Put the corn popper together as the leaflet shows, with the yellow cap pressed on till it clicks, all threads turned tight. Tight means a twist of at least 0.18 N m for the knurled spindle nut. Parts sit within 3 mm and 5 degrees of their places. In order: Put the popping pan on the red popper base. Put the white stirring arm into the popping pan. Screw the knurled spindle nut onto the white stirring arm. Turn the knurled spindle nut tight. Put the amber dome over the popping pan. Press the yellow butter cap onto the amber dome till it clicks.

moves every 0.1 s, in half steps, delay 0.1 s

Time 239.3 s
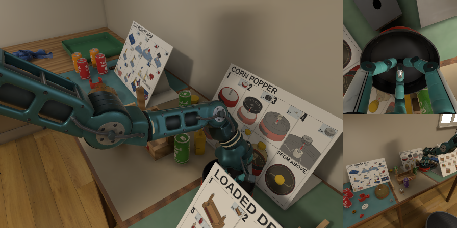C537 R542651368500600500404500529020t500483652i515509652m482510652e468574344

Rt500493500i505503500m495503500
Rt500490500i507504500m493504500
Rt500490500m492504500
Rt500492501m494504501
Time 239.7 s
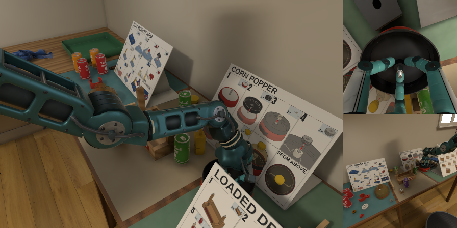C537 R542651368500600500404500529029t500477652i519511652m479512652e468574345

R499496498i502501501m495503501
R500476500t500499500i500500501m499500500
R500452500t500509497i490494496m511494496
R493424504500498500500t500518493i480488489m522487490
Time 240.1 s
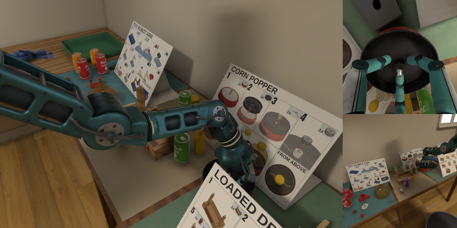C537 R541649368500600500404500529041t500470652i523513652m473515652e468575344

R478414509500494500500t500501501i502501501m501499501
R448424526500486500500
R416450539500478500500i513507506
R399470546500474500500
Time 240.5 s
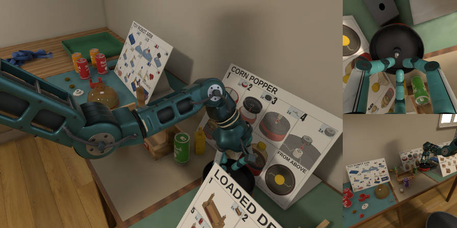C537 R537634370501600501403501525026t500477651i517510651m482511651e461580343

R394482550500472500500
R392488551498472501500
R391492549499472503500
R394490550501472502500
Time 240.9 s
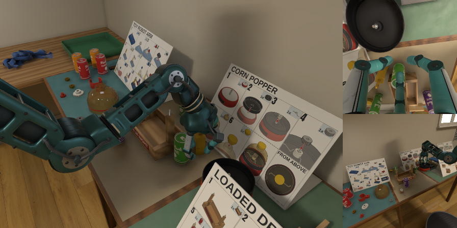C537 R516629380502600500400502506036t500474653i523513653m477513652e447589342

R394490550501472502500
R395488551500472500500
R395488551500472500500
R396486553501474502500
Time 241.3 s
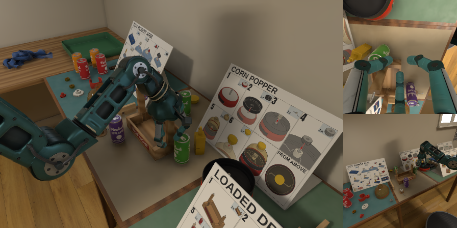C537 R494626390502600501401502486036t500474653i523513653m477513652e435593341

R396486553501474502500
R397488555501474502500
R398492556501472502500
R398496559501472502500
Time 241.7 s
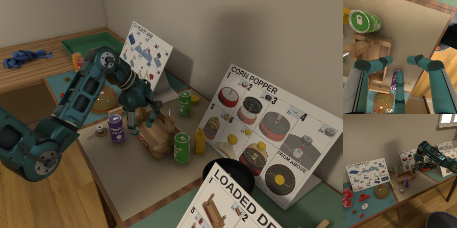C537 R473624401502600502405503468036t500474653i523513653m477513652e427595342

R399498558501472502500
R401504560499472503500
R403510563499472503500
R406520565501472502500
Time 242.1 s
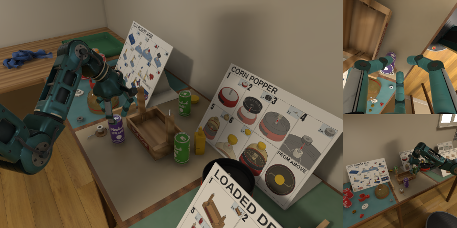C537 R452623413501600502414502450036t500474653i523513653m477513652e421594346

R412528567501472502500
R421540566500470500500
R434552565498470501500
R455560556498472501500
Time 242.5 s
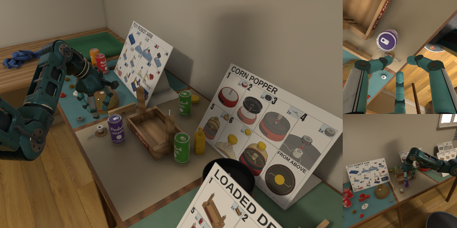C537 R434629427501600501426502433036t500474653i523513653m477513652e416592352

R476562548501476502500
R492560536501480502500
R503554527501484502500
R510544520500488500500
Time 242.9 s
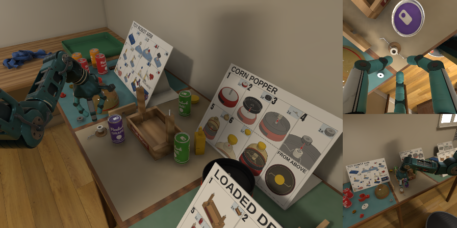C537 R427642437500600500439500421036t500474653i523513653m477513652e415589358

R511534514500492500500
R507520507
R504506502503498501500
hold
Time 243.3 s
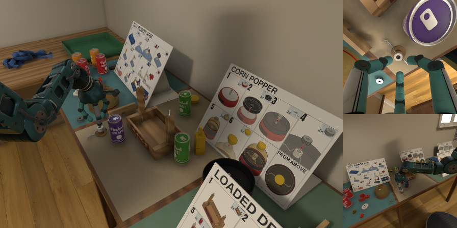C537 R429649440500600499444499417036t500474653i523513653m477513652e416588361

R502500499
R500502500
R499518503500506500500
R500534507500512500500
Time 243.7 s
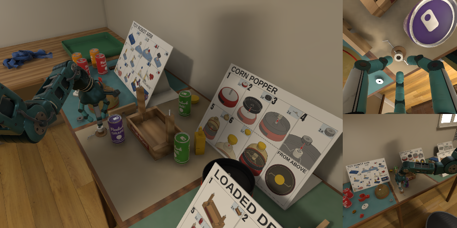C537 R429649440500600500444500417036t500474653i523513653m477513652e416588360

R500544507500514500500
R500542504500510500500
R500534500
R500524500
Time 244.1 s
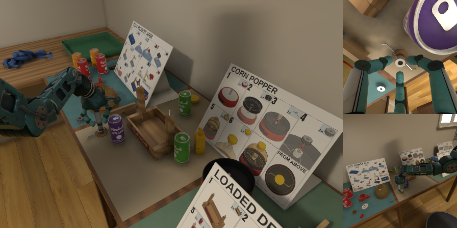C537 R429657442500600500438500422036t500474653i523513653m477513652e416586363

R500514500
hold
hold
hold
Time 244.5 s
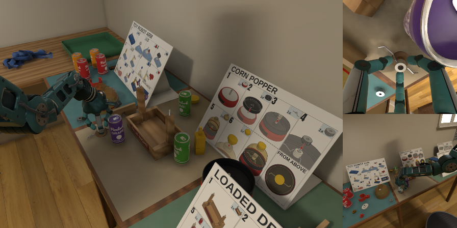C537 R429660442500600500437500422036t500474653i523513653m477513652e416585364

Rt500505500i495497500m504498500
hold
Rt500505500i495497500m504498500
Rt500505500i495497500m504498500
Rt500505500i495497500m504498500
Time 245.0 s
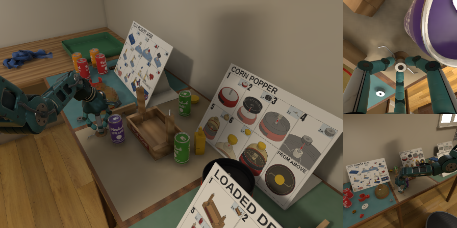C537 R429660442500600500438500422027t500479653i518511653m481511652e416585364

Rt500505500i495497500m504498500
Rt500506500i499500499m501500500
Rt500502499i497498498m501499499
Rt500507497i490494495m509495496
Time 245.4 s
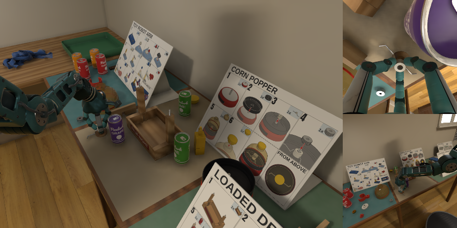C537 R429660442500600500438500422021t500483654i516509654m483510653e416585364

Rt500512494i482490491m516491492
Rt500516491i478488487m520488488
Ri479488488m519489489
hold
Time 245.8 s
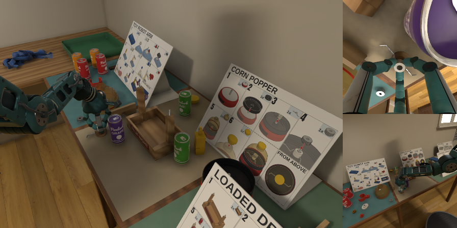C537 R429660442500600500438500422017t500484653i515508653m485509652e416585364

Rt500515492
hold
hold
R500476500
R500450496500502500500
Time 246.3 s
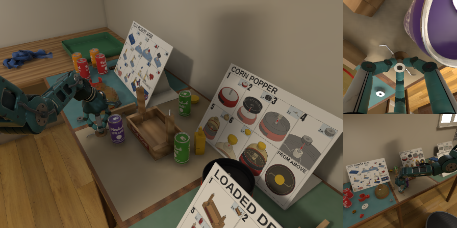C537 R429660442500600500438500422017t500484652i514508653m485509652e416585364

R491432478500508500500
R479430452497514499500
R473442423497522499500
R475458403496530500500
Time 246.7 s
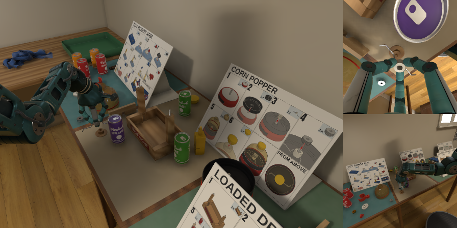C537 R427648437500600500434500425017t500484652i514508653m485509652e415589358

R486472391496536500500
R502476390496538500500
R526480394497538499500
R548482404497540499500
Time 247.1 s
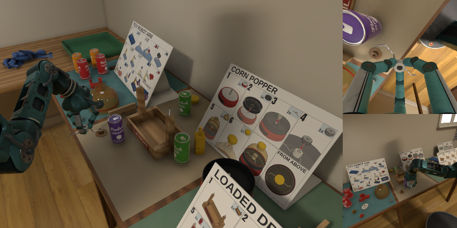C537 R424641417500600499418499443017t500484652i514508653m485509652e413596342

R572482419497538499500
R590482432500536500500
R600480445500532500500
R604480451499530498500
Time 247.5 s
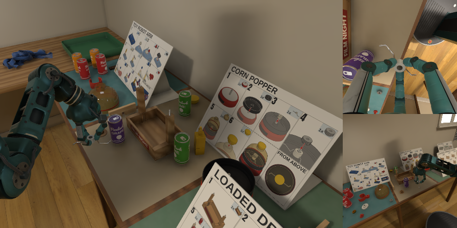C537 R437637399499600500406499466017t500484652i514508653m485509652e415598331

R608480461501530497500
R609480467501528497500
R612480472501526497500
R613480477499526498500
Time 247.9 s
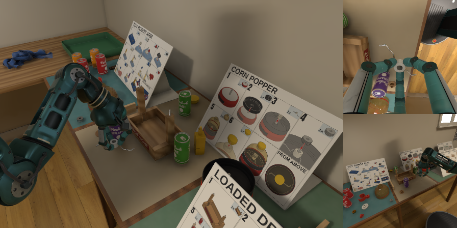C537 R458633391499600501401499486017t500484652i514508653m485509652e419598330

R612478479499528498500
R613476481499528498500
R614476483497526499500
R613476484497526499500
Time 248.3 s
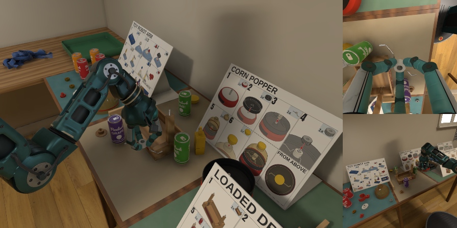C537 R481628386499600501400499506017t500484652i514508653m485509652e429596337

R613478484497528499500
R613482484498530501500
R613488481498532501500
R611496478499534498500
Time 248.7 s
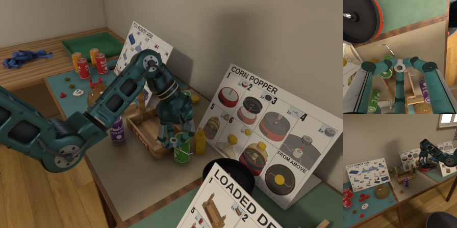C537 R505624382498600499403498525017t500484652i514508653m485509652e444589345

R606506474499532498500
R597516470499532498500
R584526469501530497500
R570532468500526496500
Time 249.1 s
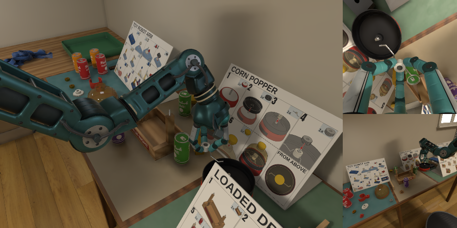C537 R526625377497600499412498547017t500484652i514508653m485509652e459579349

R553536472500522496500
R541534475501518494500
R529530479502514496500
R523524483501510497500
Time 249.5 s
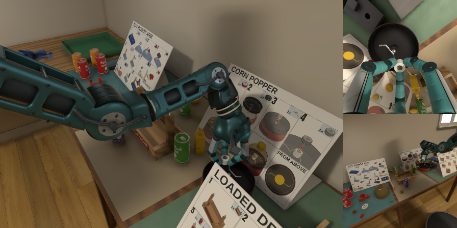C537 R538632371498600499421499561017t500484652i514508653m485509652e468572349

R512514493
hold
hold
hold
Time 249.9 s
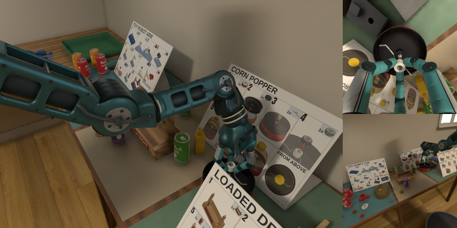C537 R542635368499600500423500564017t500484652i514508653m485509652e471570348

R499508498502492499500
R498516497502486499500
R497524495500486500500
R501526497
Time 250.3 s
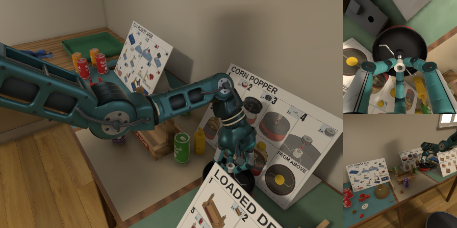C537 R541637368500600500420500560017t500484652i514508653m485509652e470571347

R499528498
R500526500
R500526500
R501524502
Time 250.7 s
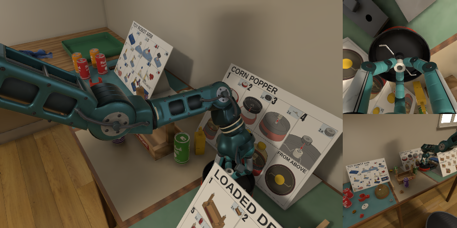C537 R541642368500600500418500558017t500484652i514508653m485509652e470571347

R500522500
R500518500
R500512500
hold
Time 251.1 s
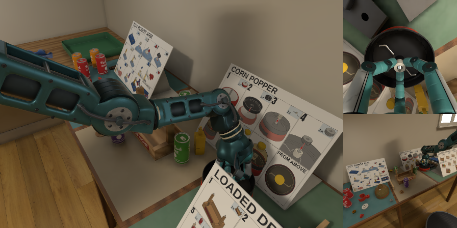C537 R541647368500600500418500558017t500484652i514508653m485509652e472569348

hold
Rt500512495i485491492m514492493
Rt500504499i495497498m505497498
Rt500499500i501500500m499500500
hold
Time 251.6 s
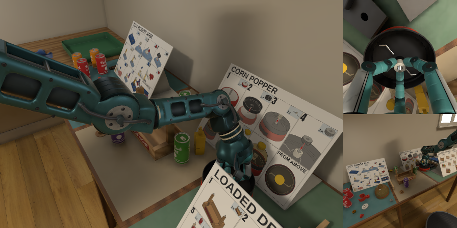C537 R541647368500600500418500558018t500483653i515509653m484509652e472569348

Rt500498499i501501499m499501499
Rt500498500i502501500m498501500
Rt500494500i506503500m495503500
Rt500494500i505503500
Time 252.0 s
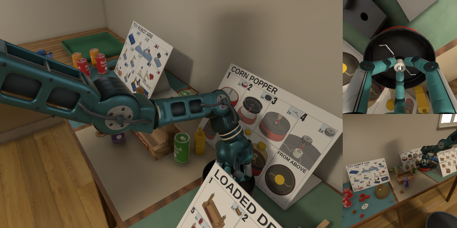C537 R541648368500600500418500558022t500481652i517510653m482510652e472569348

Rm498501500
Rt500499500
R500494500i500500499
R500476500
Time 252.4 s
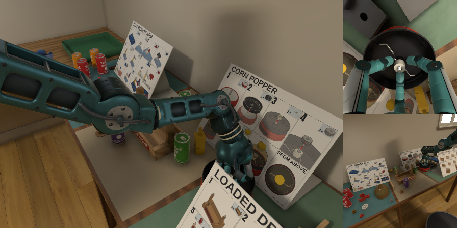C537 R541648368500600500418500558033t500475652i522512653m479512652e472569348

R498454501500498500500t500497500i502501500m497502500
R489432509500496500500i503502500
R474422519499492503500t500497500
R448436535498486504500
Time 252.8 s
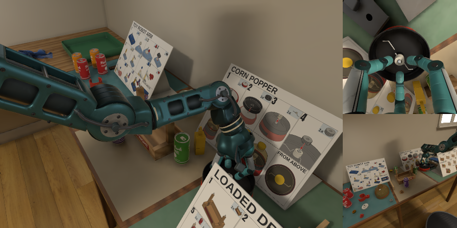C537 R541639369500600500418500557036t500473652i523513652m477513652e469573347

R425458549496480505500
R406476554498478504500
R399484549499478503500
R394490538499480503500
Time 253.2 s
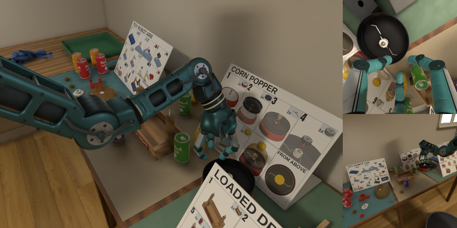C537 R527629377499600499411499546039t500472652i524514652m476514652e459580349

R393488529501482502500
R391488526502482499500
R391488526502484499500
R392490527500484500500
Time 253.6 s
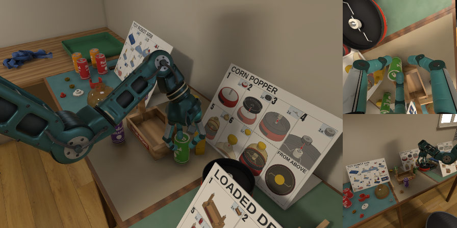C537 R505626384499600499406500534039t500472652i524514652m476514652e444588347

R399492530500484500500
R408496529501486502500
R417496526501486502500
R428496524501488502500
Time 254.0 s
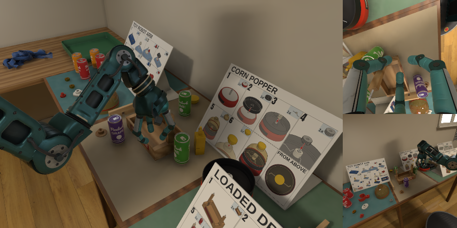C537 R484624390500600500403500523039t500472652i524514652m476514652e433593344

R436496521500490500500
R448496518500492500500
R456498513501494502500
R476500508501496502500
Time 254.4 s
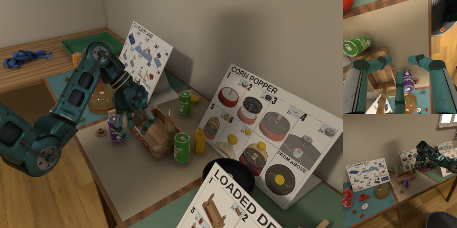C537 R471623395501600500401501516039t500472652i524514652m476514652e427594344

R492500503
R500500500
hold
hold
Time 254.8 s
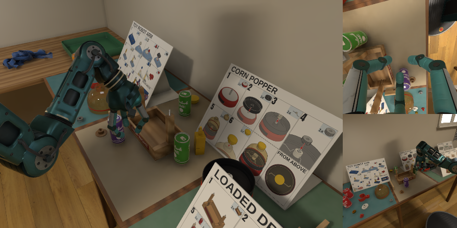C537 R467623396500600500401500514039t500472652i524514652m476514652e426594344

B503500507
B509500518
B517500533
B524501545
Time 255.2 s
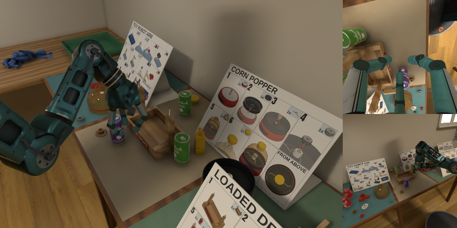C537 R466623399500600501401500511039t500472652i524514652m476514652e426594345

R503502505 B529502558
B534502566
B537502572
B540503577
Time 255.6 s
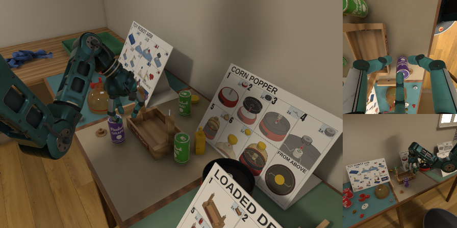C537 R461623416500600500400500494039t500472652i524514652m476514652e430594355

B541503581
B541503579
B540503576
B537503572
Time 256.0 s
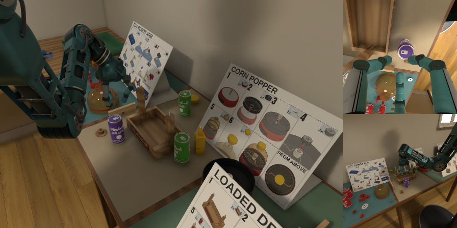C537 R449623437500600500404500472039t500472652i524514652m476514652e433594370

B533502564
B528502553
B522501542
B515501530
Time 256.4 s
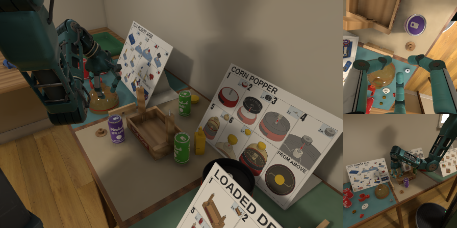C537 R437623451500600500410500455039t500472652i524514652m476514652e433594383

B508501516
R502498496500500500500
hold
hold
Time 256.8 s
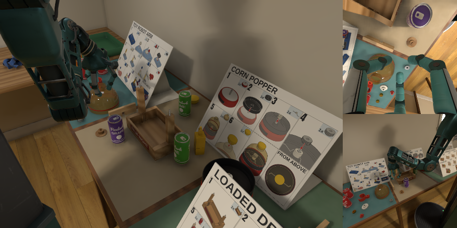C537 R434623454500600500412500452039t500472652i524514652m476514652e432594387

hold
hold
R482516504500504500500 B500500500
R461534507500510500500
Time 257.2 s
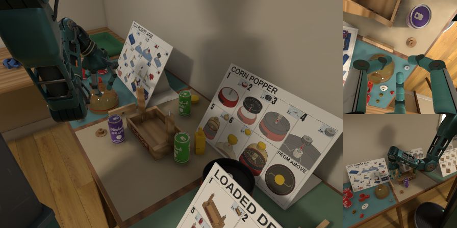C537 R434623454500600500412500452039t500472652i524514652m476514652e432594387

R441552509500514500500
R429562512500518500500
R423568513500518500500
R422568515500518500500
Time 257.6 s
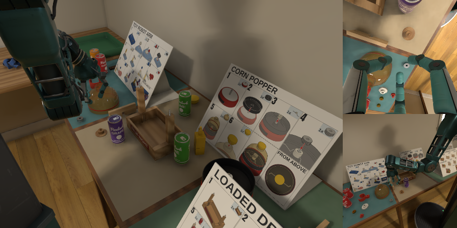C537 R422635456500600500408500462039t500472652i524514652m476514652e428593389

R431562514502518500500
R439554515502516502500
R448546516500512502500
R456540516500510502500
